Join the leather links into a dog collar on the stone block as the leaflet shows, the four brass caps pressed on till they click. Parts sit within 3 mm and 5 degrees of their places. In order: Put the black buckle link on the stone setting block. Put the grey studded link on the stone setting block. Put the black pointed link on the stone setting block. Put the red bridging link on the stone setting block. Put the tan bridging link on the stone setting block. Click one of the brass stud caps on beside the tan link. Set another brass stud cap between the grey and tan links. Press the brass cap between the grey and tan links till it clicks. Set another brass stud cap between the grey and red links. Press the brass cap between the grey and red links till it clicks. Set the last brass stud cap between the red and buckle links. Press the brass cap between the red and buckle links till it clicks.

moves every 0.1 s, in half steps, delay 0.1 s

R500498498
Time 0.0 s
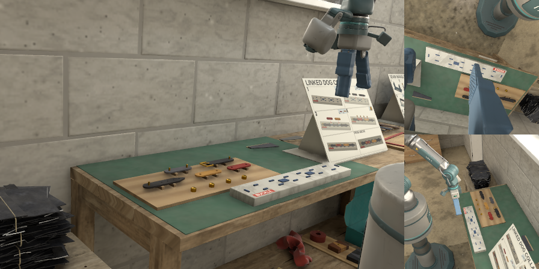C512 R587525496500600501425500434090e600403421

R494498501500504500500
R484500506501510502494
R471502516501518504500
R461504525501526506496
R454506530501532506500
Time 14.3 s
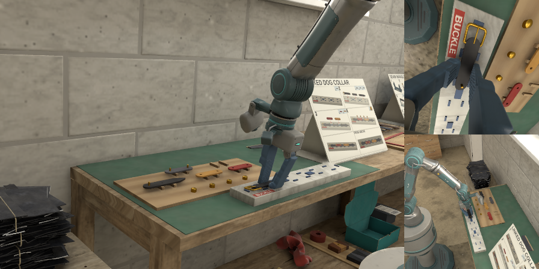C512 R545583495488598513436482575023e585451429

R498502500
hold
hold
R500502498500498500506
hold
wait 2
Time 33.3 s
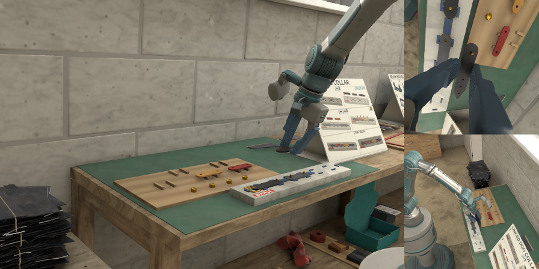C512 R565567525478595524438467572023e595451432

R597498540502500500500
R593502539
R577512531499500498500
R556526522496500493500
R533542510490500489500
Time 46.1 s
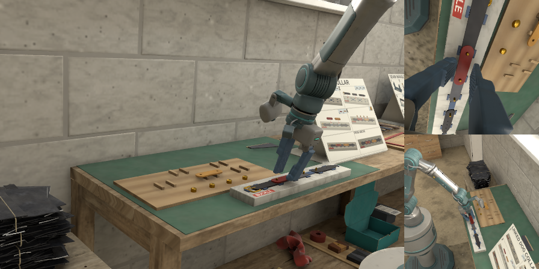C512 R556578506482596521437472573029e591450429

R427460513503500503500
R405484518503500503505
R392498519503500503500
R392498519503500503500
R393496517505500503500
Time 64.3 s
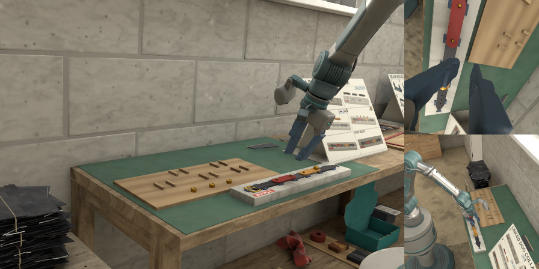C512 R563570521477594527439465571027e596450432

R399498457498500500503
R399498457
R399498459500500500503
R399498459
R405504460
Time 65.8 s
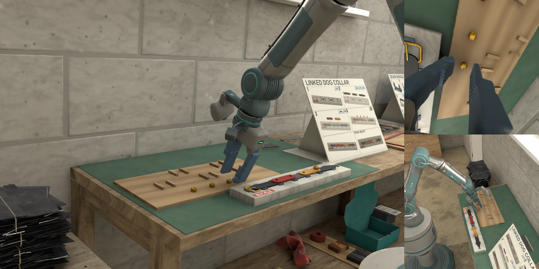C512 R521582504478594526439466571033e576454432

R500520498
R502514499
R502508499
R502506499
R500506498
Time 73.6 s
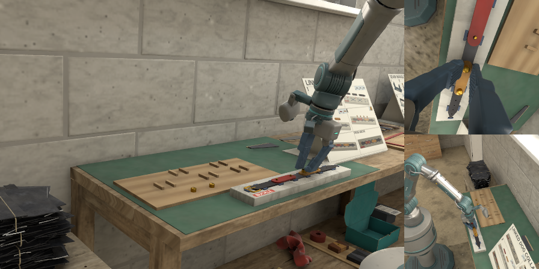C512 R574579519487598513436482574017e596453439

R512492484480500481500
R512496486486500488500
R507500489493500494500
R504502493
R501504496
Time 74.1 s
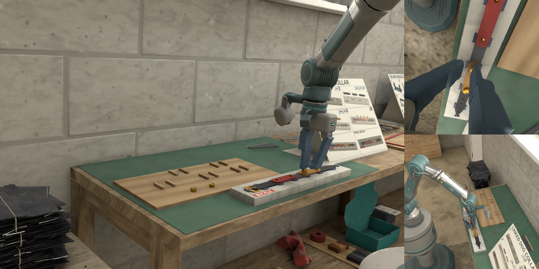C512 R577578517500600500435500576017e594456443

R500504498
R499504498
R499506498
R499508498
R499510496
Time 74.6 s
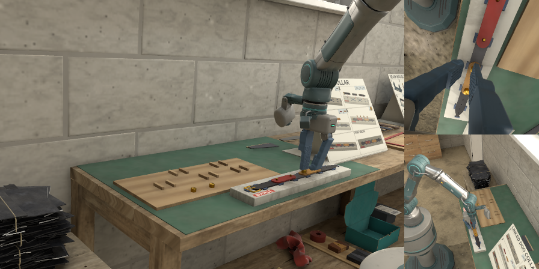C512 R577579517499600500435499576017e593456443

R501510496
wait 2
R499492496
R495474495500500500503
R476454490503500503500
R451448480505500503505
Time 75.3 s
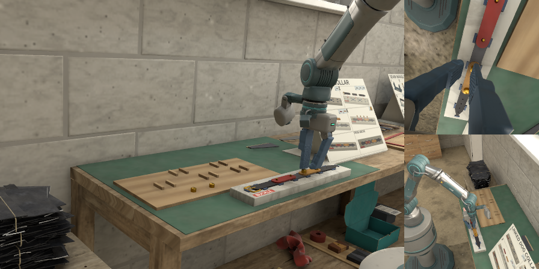C512 R576577517499600500435499576017e594456442

R425464471509498506500
R403486466510498509503
R395496464512500511500
R394498464512502511500
R395498464512500511500
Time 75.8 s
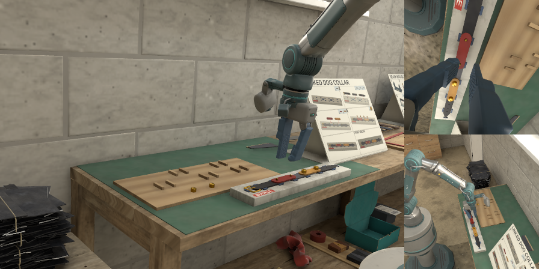C512 R555570510493599508435489575025e589451432

R395498464512500511505
R395498464512500511500
R394496464511500513503
R395498464511500513500
R403504466510500511500
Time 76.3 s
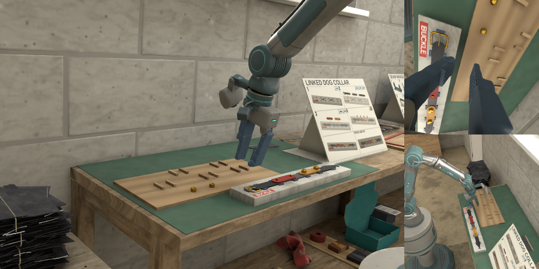C512 R527570500484597519437475573033e581450425

R426522476508498508500
R452540484506498508500
R479544493
R495538497501500504500
R500520498501500502500
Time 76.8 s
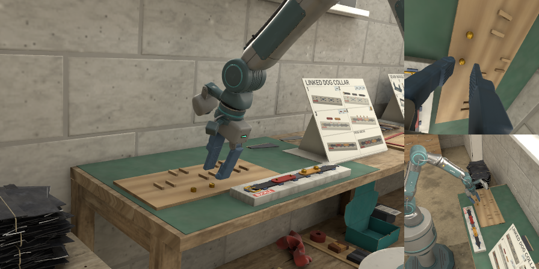C512 R509577494478594525438467571033e573453426

R502506499
hold
hold
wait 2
R502498500
hold
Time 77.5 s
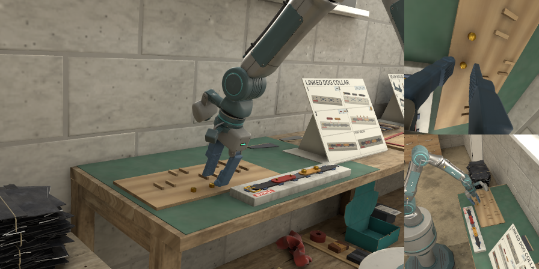C512 R509580494477594526438466571033e571454427

hold
R502496499
hold
hold
R502510500500500500490
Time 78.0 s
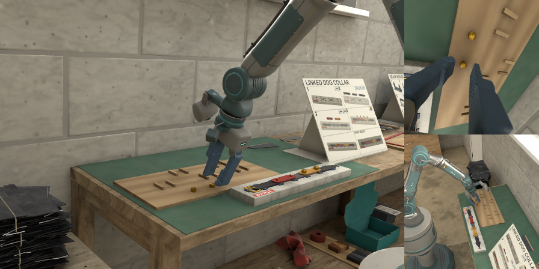C512 R510580494477594526438466571033e572454427

R502522500500500500483
R502524499
R503518497
R503512497
R502510499
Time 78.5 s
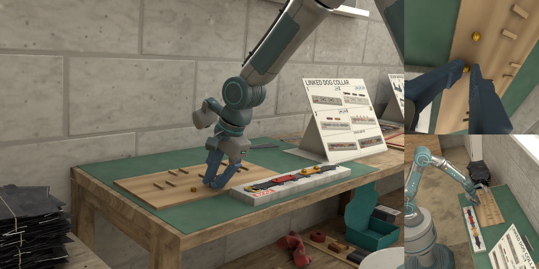C512 R510586494477594526438466571016e570456430

R500506498
R500504498
hold
R500504500
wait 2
R500504498500500500497
hold
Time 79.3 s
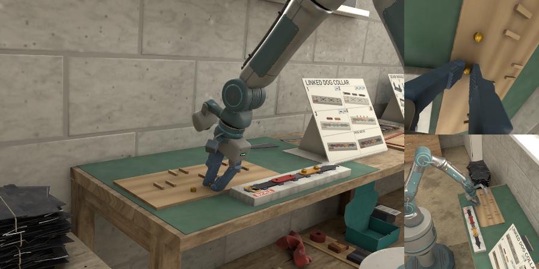C512 R510587494478594526438466571015e569456431

hold
hold
hold
hold
R500486498
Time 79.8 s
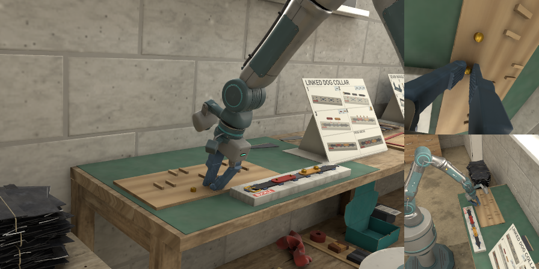C512 R510587494478594526438466571012e569456431

R502466500
R506436501
R518420502
R549434512
R583462522
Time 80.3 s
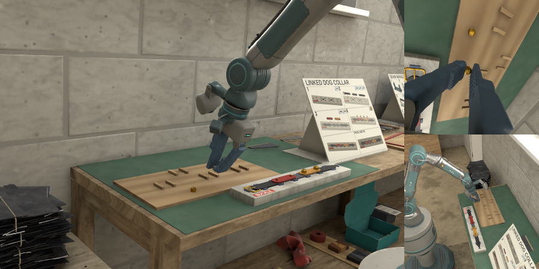C512 R513573495477594526438466571012e575452425

R600486528
R604494529498500500500
R606498528
R608498528499502498500
R606500528
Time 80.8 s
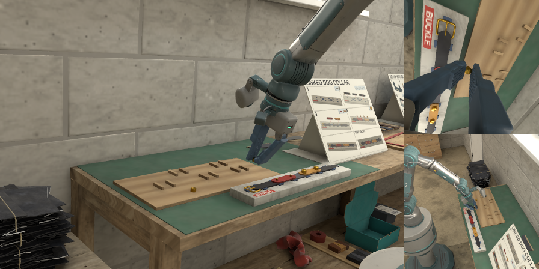C512 R540571503477594525438466571012e587448423

R603502527
R587514523
R566528518502500500500
R536538511504500501500
R516536502506500501500
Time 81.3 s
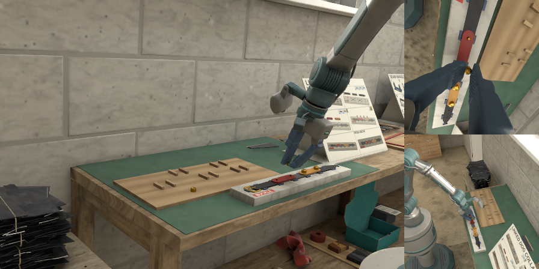C512 R562575510477594525439466571012e595448427

R503520497
R500504498
hold
hold
hold
hold
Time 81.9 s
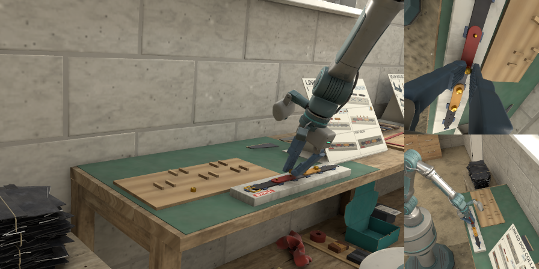C512 R563579510476593527439464570012e595449430

hold
R499498496
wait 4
R499502498
R499504498
R500506498
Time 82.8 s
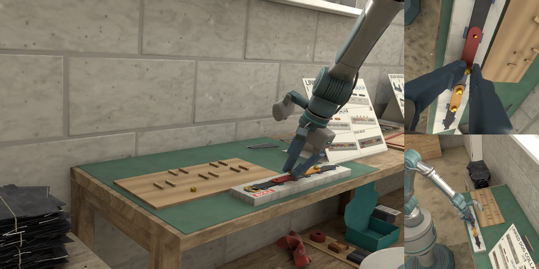C512 R563579510476593527439464570012e595450430

R500506498
R501506496
hold
hold
hold
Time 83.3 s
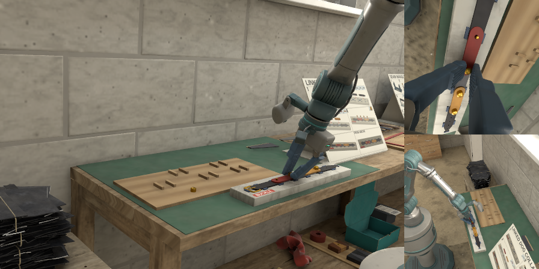C512 R563581510476593527439464570012e595450431

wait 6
R499498498500500500505
hold
hold
R500498498
R500496498498500500500
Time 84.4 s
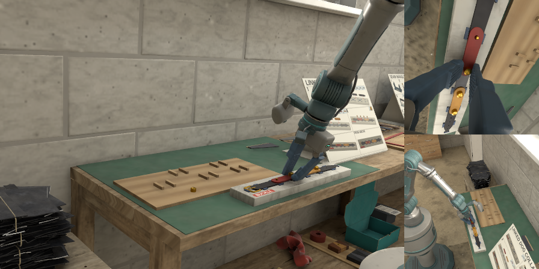C512 R563581510477593527439464570017e595450431

R499492498491500494500
R499488498483500486500
R501484496476500480500
R503482495475500477500
R509486490477500478500
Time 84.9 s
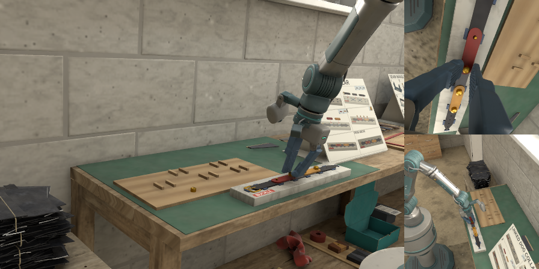C512 R563579510485598516436478574017e592451433

R514492485480500481500
R512498484486500488500
R507500489493500494500
R504502493
R501502496
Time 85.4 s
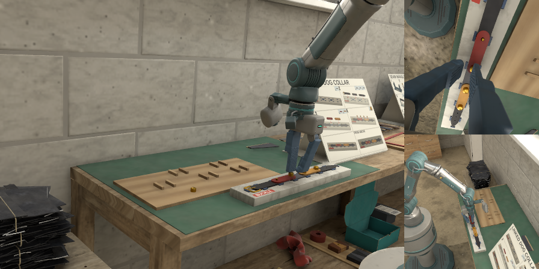C512 R565578507499600500435500576017e590453437

R500504498
R500504498
R500506498
R499508498
R499510498
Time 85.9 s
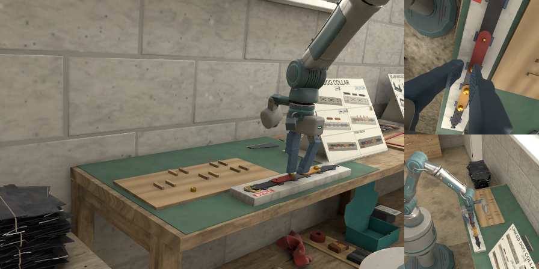C512 R566579507499600500434500576017e589454438

R501510496
hold
hold
hold
hold
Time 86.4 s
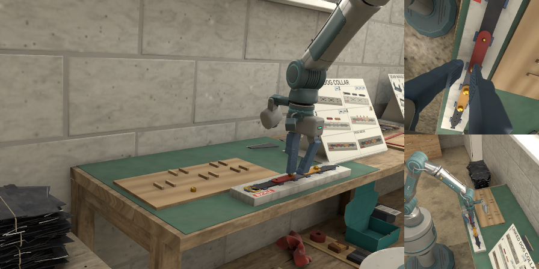C512 R565579507499600500434499575017e589454438

hold
hold
hold
hold
hold
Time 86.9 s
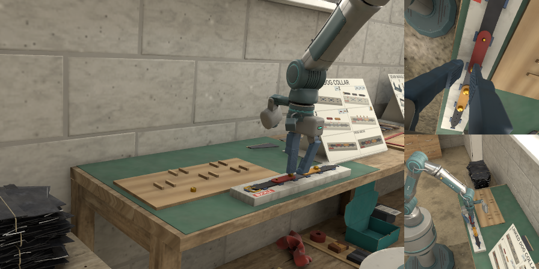C512 R565579507499600500434499576017e589454438

hold
R501492496
R497474495500500500500
R476454490503500503500
R451448482507500504504
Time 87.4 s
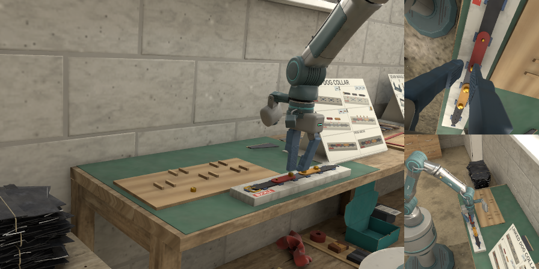C512 R565576507499600500434499576017e590453436

R422464473509500506500
R403486466510500509507
R395498464510500511500
R396498462512500511503
R395498464512500511500
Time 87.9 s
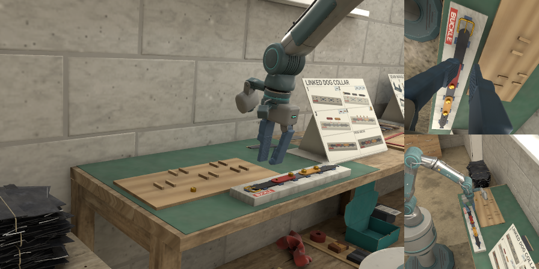C512 R541570499493599509435488575027e586450427

R394498464512500511503
R394498464512500511500
R395498464511500513503
R397500465511500513500
R403504468512500511500
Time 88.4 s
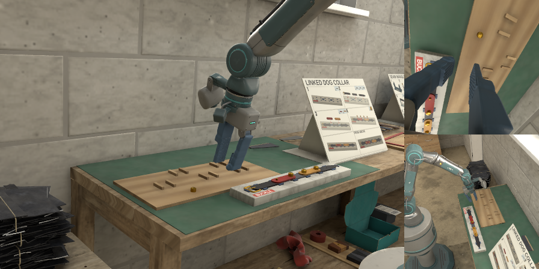C512 R513570489483597520437474573033e577450422

R426522476508498510500
R453542482504498507500
R479546493503500505500
R495538497
R502520499
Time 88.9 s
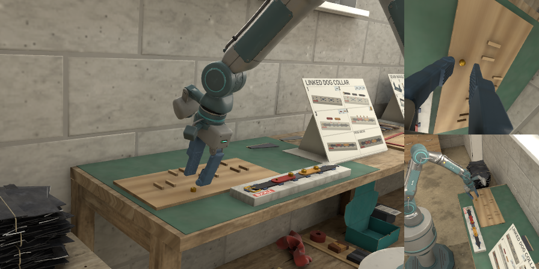C512 R498578485478594526438466571033e568454423

R502504499
hold
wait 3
R502498500
R504498501
hold
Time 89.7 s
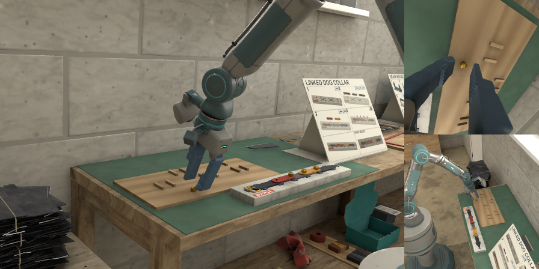C512 R498580485478594526439466571033e566455424

hold
hold
R500510498502500500489
R500520498502500500483
R502524499
R502518499
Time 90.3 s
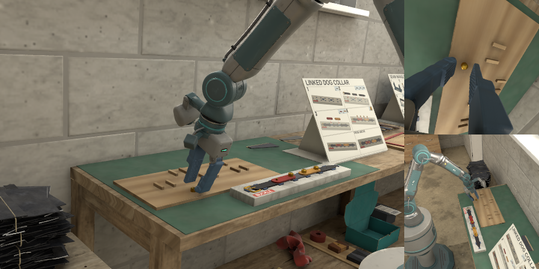C512 R498583485478594526439465571021e565456425

R502512499
R502508499
R502508499
R502506499
hold
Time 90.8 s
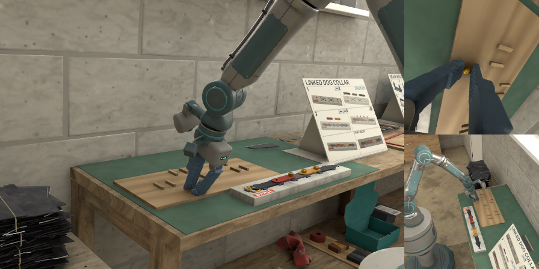C512 R498586485477594526439465571015e564457426

hold
R502506500500500500497
hold
hold
hold
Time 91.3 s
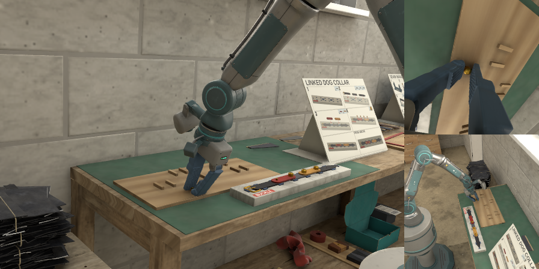C512 R498587485477594526439466571013e563457426

hold
hold
R502486500
R502466500
R506434499
R518418502
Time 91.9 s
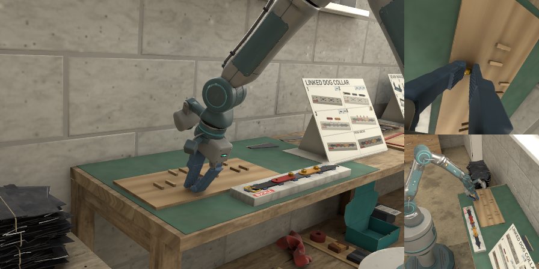C512 R498584485477594526439466571012e565456425

R551434512
R585464523498500500500
R602484529
R606494530499500498500
R608498528499500498500
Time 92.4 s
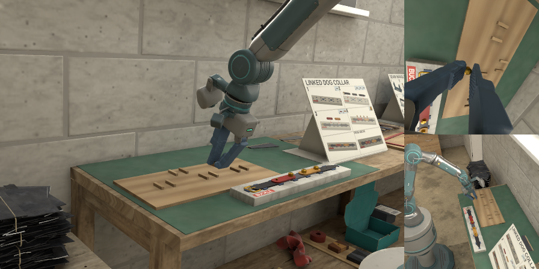C512 R514570489477594525439466571012e579449419

R608500528499500498500
R608498528
R604502529
R587514523
R566530518502500500500
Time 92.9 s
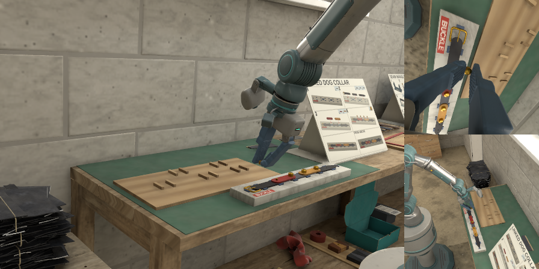C512 R543571498478594524438467571012e591446419

R539538509504500501500
R516534504506502501500
R504520499
hold
hold
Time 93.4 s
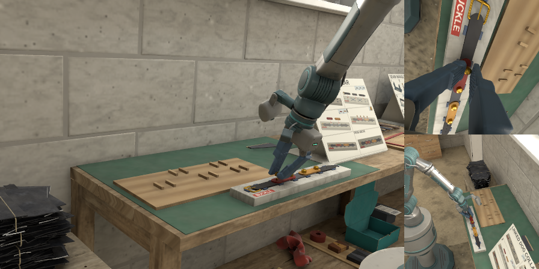C512 R552579501476593527439464571012e592448424

R500498498
hold
hold
R499498498
hold
hold
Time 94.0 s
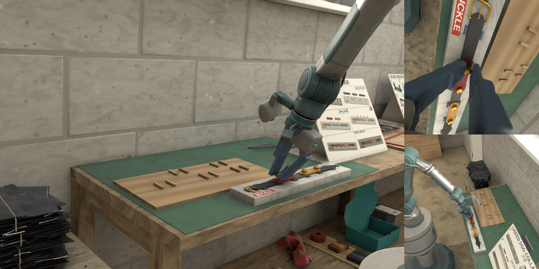C512 R552579501477593527439464571012e592448424

hold
R501500496
R501504496
R500506498
R500506500
R500506498
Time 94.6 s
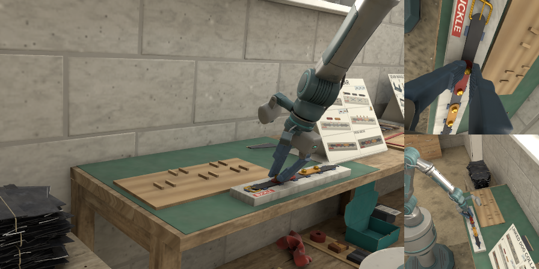C512 R552580501477593527439464571012e591448425

R500506498
hold
R500502498
hold
hold
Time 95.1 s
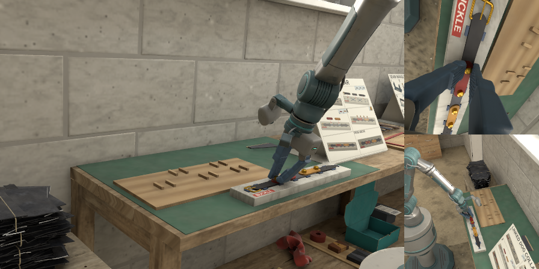C512 R552581501477593527439464571012e591449426

R500500498
R500498498500498500505
hold
hold
hold
R499498496498500500500
